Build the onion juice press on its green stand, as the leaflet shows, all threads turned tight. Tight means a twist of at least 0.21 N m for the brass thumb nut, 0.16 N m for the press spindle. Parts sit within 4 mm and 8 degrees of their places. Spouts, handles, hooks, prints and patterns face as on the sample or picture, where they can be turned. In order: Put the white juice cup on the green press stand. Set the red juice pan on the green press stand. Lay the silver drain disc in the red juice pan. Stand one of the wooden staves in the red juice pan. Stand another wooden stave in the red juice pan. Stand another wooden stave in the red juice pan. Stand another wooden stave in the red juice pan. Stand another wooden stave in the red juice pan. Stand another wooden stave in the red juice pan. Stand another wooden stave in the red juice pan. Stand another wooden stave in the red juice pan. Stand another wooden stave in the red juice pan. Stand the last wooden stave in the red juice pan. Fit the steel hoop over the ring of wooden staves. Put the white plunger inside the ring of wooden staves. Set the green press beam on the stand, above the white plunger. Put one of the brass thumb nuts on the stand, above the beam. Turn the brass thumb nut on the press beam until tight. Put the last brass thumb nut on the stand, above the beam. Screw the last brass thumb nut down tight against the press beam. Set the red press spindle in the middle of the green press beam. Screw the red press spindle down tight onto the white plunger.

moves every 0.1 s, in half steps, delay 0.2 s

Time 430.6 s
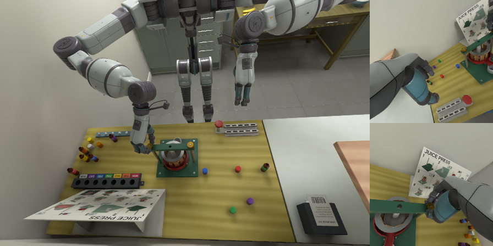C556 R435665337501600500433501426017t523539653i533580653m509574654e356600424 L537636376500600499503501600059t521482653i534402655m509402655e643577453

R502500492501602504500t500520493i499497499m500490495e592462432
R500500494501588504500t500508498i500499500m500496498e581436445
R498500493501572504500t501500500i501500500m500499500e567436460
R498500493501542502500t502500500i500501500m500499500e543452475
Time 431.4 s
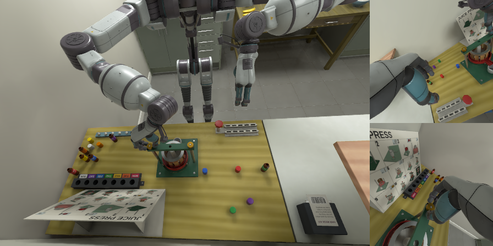C556 R435665336500600500401500486024t521535653i533581653m509576654e377586409 L537637376500600499503501600059t521482653i534402655m509402655e643577453

R499502502500408500500t501491500i500511501m500515500
R499502502500398500500t499490500
R499502504501396498500t498492500m500505500
R497502503499396498500t498496500i501500501m500499500
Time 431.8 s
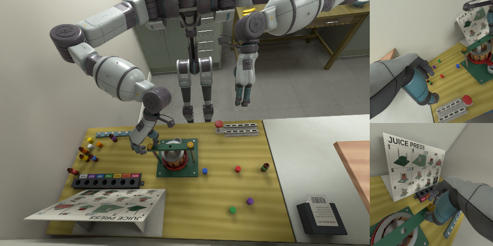C556 R435665335499600501424500435043t523528653i533591654m509590655e365581417 L538637376500600500503500600059t521482653i534402655m509402655e644577453

R498498501499396496500t499501500e417506573
R499498502499404496500t499503500i500498500
R500498500499412496500i500497500e448502553
R500498500499420496500
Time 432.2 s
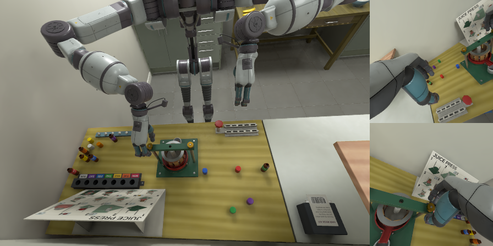C556 R435665336498600501489501401044t522525653i534591655m509589654e349582430 L537637376500600499503501600059t521482653i534402655m509402655e644577453

R499498498499430496500i500498500
R496500499501438496500
R498500499501442496500e493500508
R499498498501444498500
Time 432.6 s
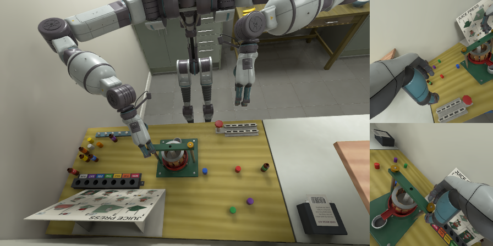C556 R435665336499600500542501409042t521527653i534589655m509589654e344583436 L537637376500600499503501600059t521482653i534402655m509402655e644577453

R499498498501444498500
R501500498501442496500e499552496
R502502501501440496500t500502500i501498500m500497500e502580492
R501502504502434499500t500504500i501499500m500495500e513594483
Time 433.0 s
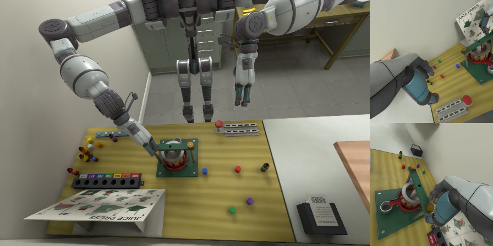C556 R435665335499600500575500434043t521527653i533591655m509589654e344587436 L537637376500600500503500600059t521482653i534402655m509402655e643577453

R499502502502428501500i500501500m500495500e529596473
R500502500502428499500t500504500m500495500e540578464
R501502498502432499500t500503500m500495500
R501502498502450501500t500503500m500495500
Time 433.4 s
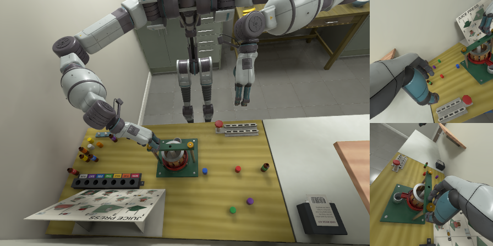C556 R434665336500600499598500479036t521531653i534590655m509583655e348606432 L537637376500600499503501600059t521482653i534402655m509402655e644577453

R502500501502476501500t500503500m500495500
Rt500503500m500495500
Rt500503500m500495500
Rt500503500m501500500
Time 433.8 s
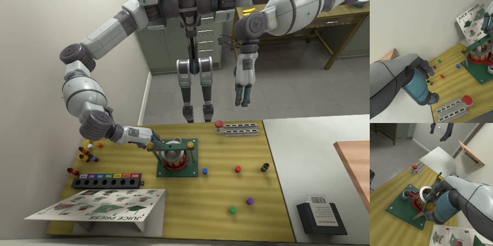C556 R435665336501600500600499502029t522534653i533590655m509577655e353608427 L538637376500600500503500600059t521482653i534402655m509402655e644577453

R500502500501514502500t500499500m500499499
R500502500501538502500t501508498i500495499m500494497
R499500502500558500500t502518495i499490498m499489496e459474538
R497500503498570499500t503526491i499488497m499486494
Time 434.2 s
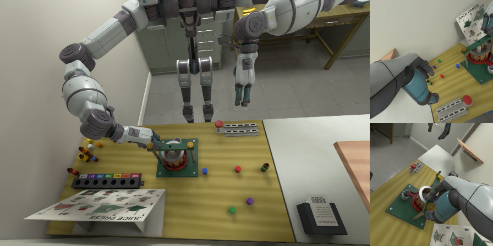C556 R435665336499600501599501489027t521535653i534589654m509576654e351608429 L538637376500600500503500600059t521482653i534402655m509402655e644577453

R499500504498574499500t502524492i499491498
R503500503498572499500t501522493i499494499m499485494e469470532
R506498502498566499500
R504498501498564499500t500522493e487466515
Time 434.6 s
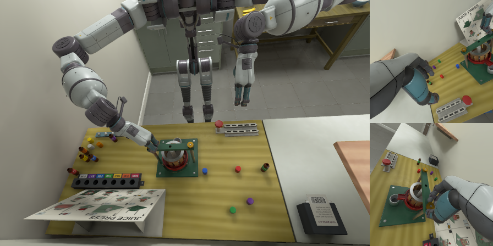C556 R434665336499600500577501436017t523540652i533580653m508574654e343601437 L537637376500600500503500600059t521482653i534402655m509402655e643577453

R504500501500564500500i500495499
R504500501500564500500e501480498
R504500501500564500500
R504500499498568501500
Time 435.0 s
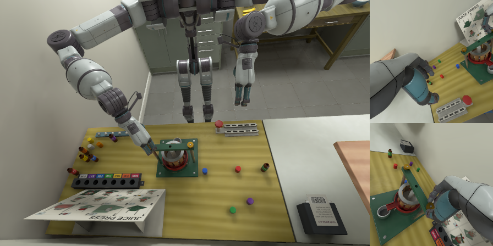C556 R434665336500600501545501411017t523539652i533580653m508574654e341596439 L537637376500600499503500600059t521482653i534402655m509402655e643577453

R504500499499576502500
R505500497499584502500e536500459
R505500497499592502500
R506500495499600502500e566502432
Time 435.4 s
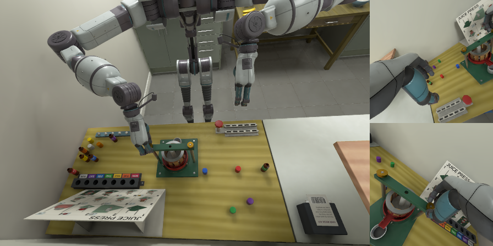C556 R434665336501600500484501401017t523539653i533580653m508574654e346596434 L537637376500600499503501600059t521482653i534402655m509402655e643577453

R504500495499604502500
R502500494501604504500t499523492m500488495e587510426
R502500492501604504500e590510429
R502500492501604504500t499520493i500497499m500489496e593482434
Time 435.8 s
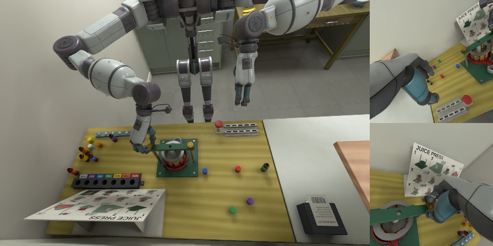C556 R435665337501600500427501432018t522539653i533579653m508574654e360598420 L537637376500600499503501600059t521482653i534402655m509402655e643577453

R500500494501592502500t501509498i500499500m500495498e584450444
R500500494501574502500t502500500i500501500m499499500e572438457
R498500493501546502500t503500500i500502500m499500499e547452475
R497500495501516502500t503500500i500502500e522466488
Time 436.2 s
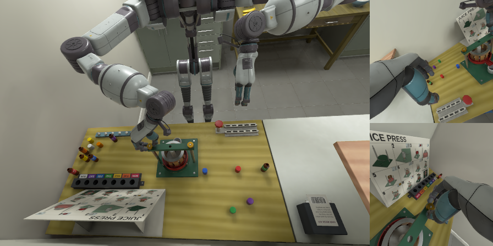C556 R435665336501600500400501490020t520537653i533579653m509575655e376590409 L538637376500600499503501600059t521482653i534402655m509402655e643577453

R499500498499484502500i500502500m500500499e499462502
R499502498500456500500t503500500i500503501m500501500
R496500499500428500500t502494500i500507501m500507500e453470532
R498502501500408500500t501491500i500510501m501514500
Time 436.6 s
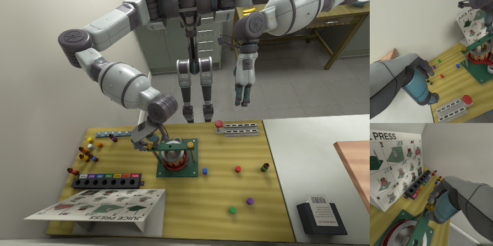C556 R435665335500600500403500476025t523535653i533583653m508577654e376583409 L538637376500600499503501600059t521482653i534402655m509402655e644577453

R499502502501398498500t499490500m501513500
R499502502501396498500t499495500m501506500
R498500501499396498500t498498500i501500500
R499498502499398498500t499501500m500498500e418504571
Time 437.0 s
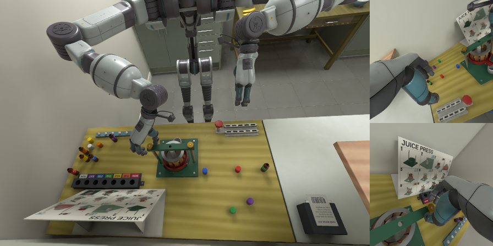C556 R435665336499600501445500417045t522526653i533591654m509590654e361581420 L537637376500600500503500600059t521482653i534402655m509402655e644577453

R499498502499404496500t499502500i500498500m500499500
R499500502499410496500i500498500e446502555
R498498499499420496500
R498498499501430496500
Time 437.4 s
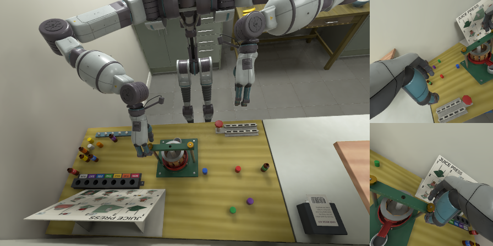C556 R435665336498600501503501400042t521527653i534590654m509589654e347581432 L537637376500600499503501600059t521482653i534402655m509402655e644577453

R499498498501438496500
R501500498501440496500e492502512
R499500498499442496500
R499498498499444498500
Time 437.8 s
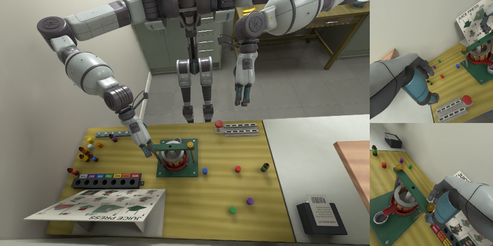C556 R435665336499600501550501413041t521527653i534589654m509589654e344582436 L537637376500600500503500600059t521482653i534402655m509402655e644577453

R500502500501446498500e499546496
R501500498502444499500t500501500m500498500e502572492
R499502498502436499500t500504500i500496500m500495500e511590485
R499500498501430498500m500495500e524596476
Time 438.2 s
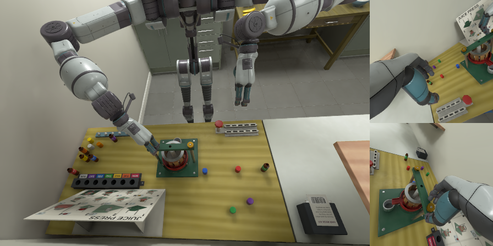C556 R435665336499600500581501441041t521528653i534589654m509588654e344590436 L537637376500600499503501600059t521482653i534402655m509402655e643577453

R500500500501428498500t500504500m500495500e535582467
R500500500502432499500t500504500i500497500m500495500
R502500499502446501500i500497500m500495500
R502500499502472501500t500504500i500497500m500495500
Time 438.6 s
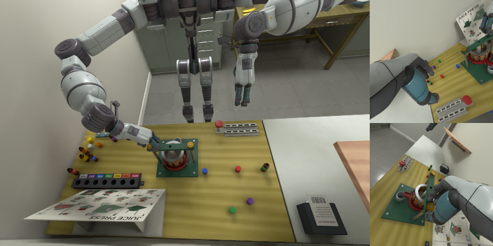C556 R434665336500600499600500493029t522533653i534584654m509581654e350606430 L537637376500600499503500600059t521482653i534402655m509402655e644577453

Rt500504500i500497500m500495500
Rt500504500i500497500m500495500
Rt500499500i500497500m500501500
R500500500500508500500i500497501m500501500
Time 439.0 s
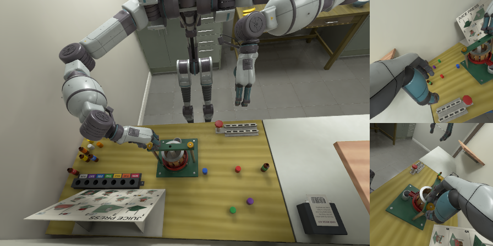C556 R435665336500600500600500501023t521536653i534581654m509577655e353607427 L538637376500600499503501600059t521482653i534402655m509402655e644577453

R500500500500532500500i500497501
R499500502499554502500i500495500
R497500503499566502500t500504499i500498499m500498499e459476540
R498502501500570500500t501514497i499494498m499493497e461462538
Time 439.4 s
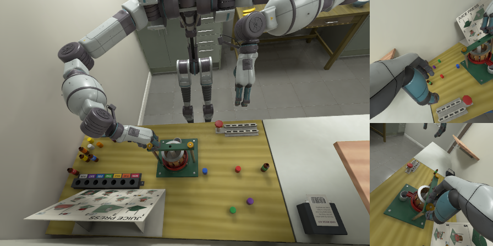C556 R435665336499600500598501480023t521534653i534577655m509578655e349606431 L538637376500600500503500600059t521482653i534402655m509402655e644577453

R498502499498570499500t502523493i498490496m499488495
R498500499498568499500t503525492i498488496m499486494
R501500498498564499500e484466518
R501500498498562499500
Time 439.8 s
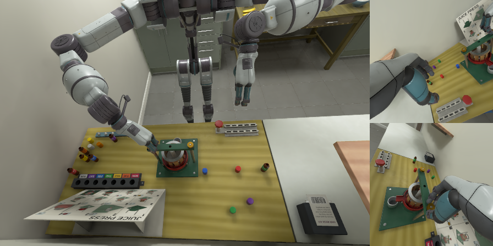C556 R435665336499600501576501434017t521539652i534575654m509576654e342600438 L538637376500600500503500600059t521482653i534402655m509402655e644577453

R499500498498564499500e498476501
R499500498500564500500t504524492i497489496
R499500498499566502500
R499500498499574502500
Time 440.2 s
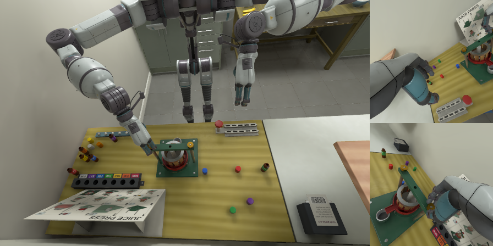C556 R435665336500600501533501406016t520539652i534575654m509576654e342595438 L538637376500600500503500600059t521482653i534402655m509402655e644577453

R499500498499582502500e532500464
R499500498499590502500
R499500498499598502500e560500439
R499500498501602502500
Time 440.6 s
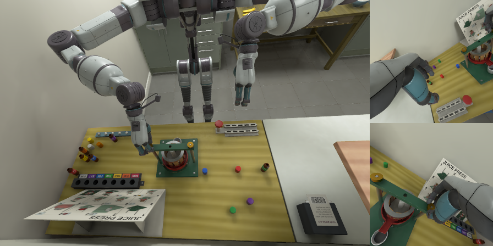C556 R435665336501600500481500402016t519539652i534574654m509576654e348595431 L538637376500600499503501600059t521482653i534402655m509402655e644577453

R497500497501604504500t509524492e582508429
R496500499501590504500
R498500501500460500500t514525492e469496526
R501500502501426498500
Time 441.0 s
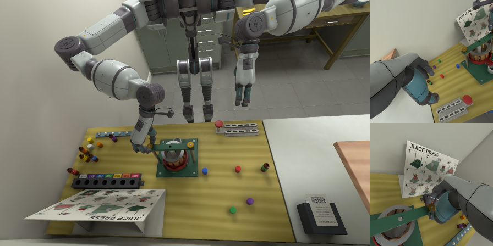C556 R435665336500600500422500437016t512539652i534573653m509577654e362598418 L538637376500600500503500600059t521482653i534402655m509402655e643577453

R499500504t515526492m500489496 L493496504
Rt508526491i498486495m500492497
hold
R508492494500504500500
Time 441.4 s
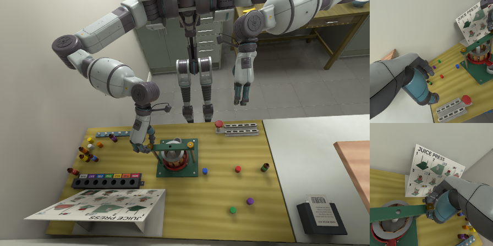C556 R434665336501600499445500417017t521538653i534576654m509573653e355596424 L537636377501600499503501600059t521482653i534402655m509402655e643577453

R509486492500512500500
R509488492500520500500
R511488491500528500500
R511488493500534500500
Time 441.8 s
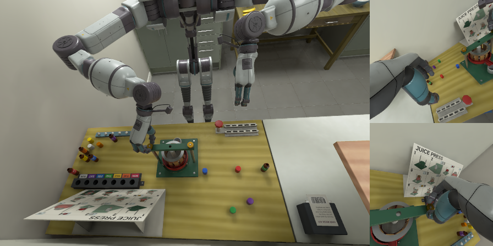C556 R435664336500600500436500423017t518537653i534575654m509574654e357597422 L537636376501600499503501600059t521482653i534402655m509402655e643577453

R509488492498534499500t506526492i497489497m499489495e533494474
R509490492498534499500
R506496494500534500500t508523493i498492497
R506506495502534501500t507518494i499494498m500488495
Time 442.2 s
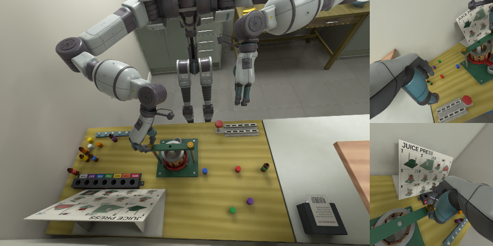C556 R435662335500600499420499440005t517546651i532568652m508574654e363596418 L537636376500600499503501600059t521482653i534402655m509402655e643577453

R505506497502534499500t508518494e532500476
R505506497501536498500m499487495e532484478
R506506500501536498500e534474477
R506506500502534499500e534472479
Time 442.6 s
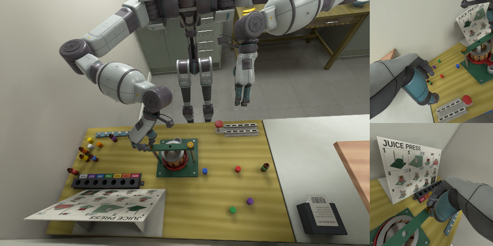C556 R435662335500600499406500465003t514546651i532566652m509575654e369596413 L537637376500600500503500600059t521482653i534402655m509402655e643577453

R506506500502534499500e534472479
R506508502502534499500e533472481
R505508504501536498500e532474483
R504506501501530498500e527478487
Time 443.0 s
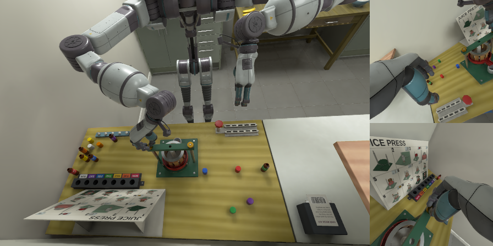C556 R435662335500600499401500489001t515548650i531562650m509577656e376589409 L537637376500600500503500600059t521482653i534402655m509402655e643577453

R503506497501518498500
R502506494501510498500e512488495
R501506496501508498500
R503506497501508498500e510488495
